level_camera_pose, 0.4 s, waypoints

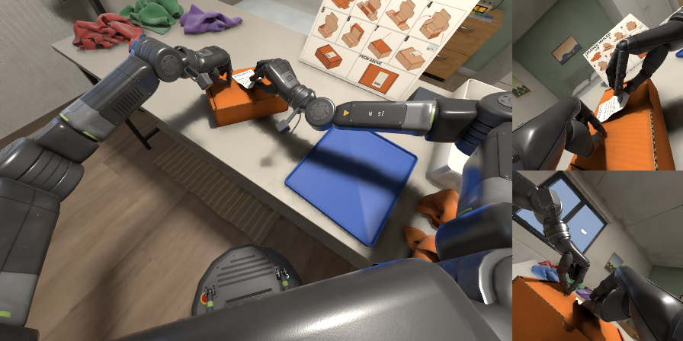R 13 350 486, -55 56 62, -37 -83 42, 1, tips 15 38 125, 22 54 127, 4 54 125, -13 50 121, -27 51 109. L -73 376 514, 26 91 31, -58 40 -71, 0, tips 11 -39 121, 19 -45 123, 7 -44 65, -10 -42 58, -22 -41 53. Base. Camera 1245, 3 88 47, 100 -4 0
R503587372445556562463417542001t500500500i500500500m500500500r500500500l500500500 L482594379526591531442540429000t500500500i500500500m500500500r500500500l500500500 B500500500

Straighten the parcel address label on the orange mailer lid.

R503587372445556562463417542021t501488499i500507500m500508500r500512500l500512500 Lt503505502i500496502m500500501l501500499
